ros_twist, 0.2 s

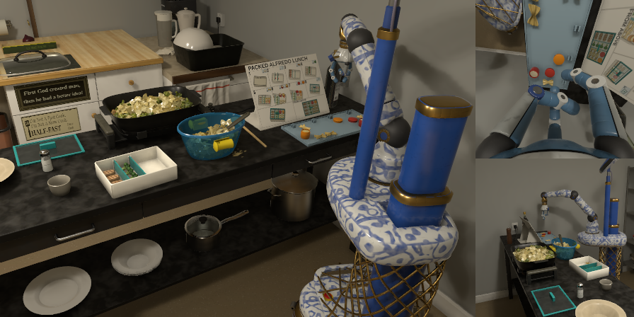R 584 -1 1054, -1 0 -100, 100 -1 -1, 31, tips 0 29 103, 18 10 146, -18 10 147. Base. Camera -1169 720 1690, 86 -13 -50, -14 -99 2

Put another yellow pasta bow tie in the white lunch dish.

twist: {linear: {x: 0.000, y: 0.000, z: 0.000}, angular: {x: 0.00, y: 0.00, z: 0.00}}
gripper: {position: 0.031}
thumb: {thumb_x: 0.000, thumb_y: 0.000, thumb_z: 0.000}
index: {index_x: 0.000, index_y: 0.000, index_z: 0.000}
middle: {middle_x: 0.000, middle_y: 0.000, middle_z: 0.000}
cmd_vel: {linear: {x: 0.008, y: -0.090}, angular: {z: -0.12}}
